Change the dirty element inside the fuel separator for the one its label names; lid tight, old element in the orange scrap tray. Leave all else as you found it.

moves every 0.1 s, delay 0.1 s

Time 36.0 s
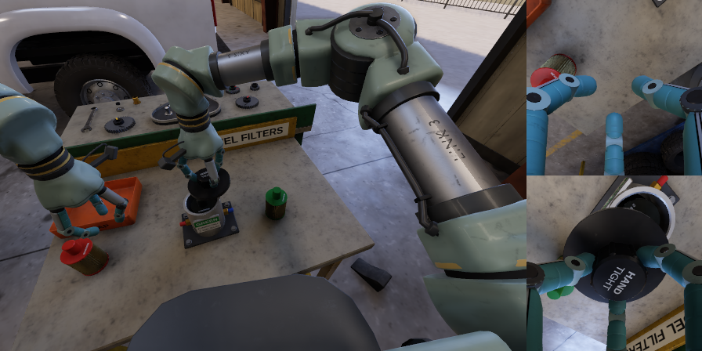C546 R472595341500600501452499587040t500474644i530514647m480515644e538523327 L420598314500600499599500515038t500527647i524486646m476486646e366548266

R568500492500513500500 L550498534
R567499492500512500500 L550499535
R567499492500513500500t501528485i455478466m532481478 L550498535
R567499493499512500500 L551499536
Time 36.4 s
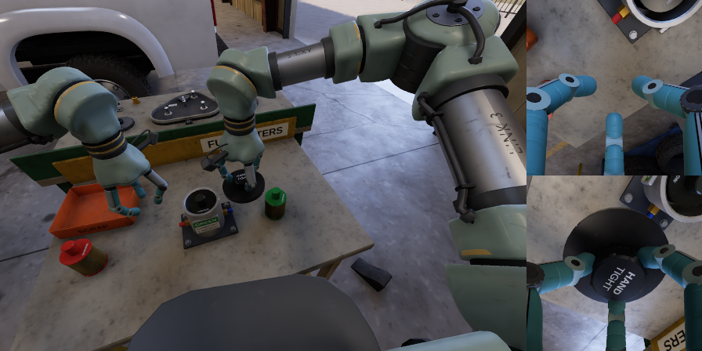C546 R494596339500600501465499594040t500474644i529514647m480515644e560521328 L436598326500600499599500515038t500527647i524486646m476486646e377547284

R568500493499513500500 L551499535
R568500494500512500500 L547506532
R568500493500512500500t501528486i457476468 L540515527
R567500493500512499500 L527524518e526522520
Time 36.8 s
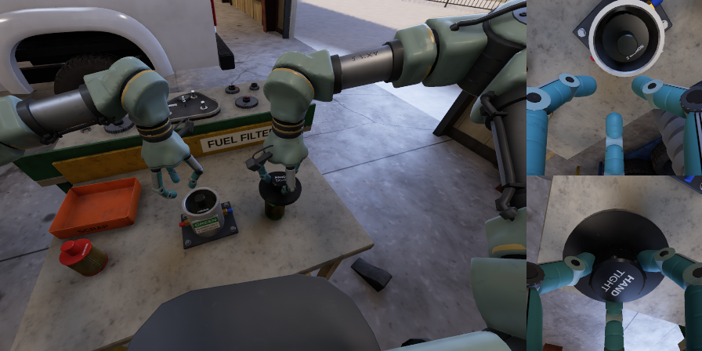C546 R517596337499600501479499598040t500473644i526516646m477513645e582521323 L453599338500600499599500515038t500527647i524486646m476486646e392547299

R566499492500513499500 L515528510e516524512
R565499493500513499500 L505522503
R565499492500513500500t501528486i458475467m535484478
R565500493500512500500
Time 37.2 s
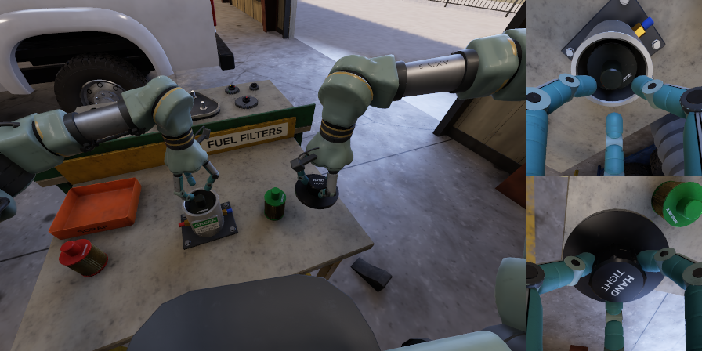C546 R540597335500600501494499600040t500473645i526516646m477513645e603523314 L458608342500600499599500515038t500527647i524486646m476486646e399554304

R566500493500512500500
R566500493500512499500t501528486i458476468
R566499493500512499500t501528486m534485478
R558499494499511499500t501528486
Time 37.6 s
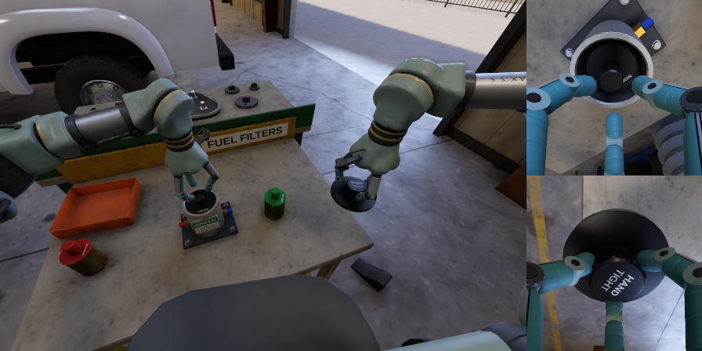C546 R562597333499600501509499600040t500473645i526516646m477513645e621528300 L458608342500600500599500515038t500527647i524486646m476486646e399554304

R547499495499509499500t501528486 L499499499
R529499497500506499500t501527486
R514498498t501527486
Rt501527486i458475467
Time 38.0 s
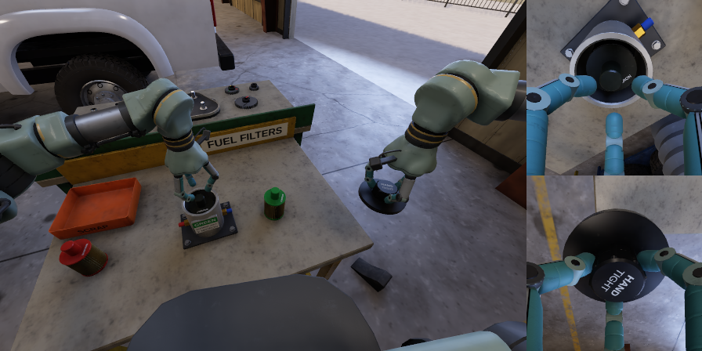C546 R577598332500600500518500598040t500473645i526516646m477513645e632533287 L458608342500600500599500515038t500527647i524486646m476486646e398554305

Rt501527486
Rt501527486
Rt501527486i458476468m534486479
Rt501527486
Rt501527487
R498497499t501527487 L498499498
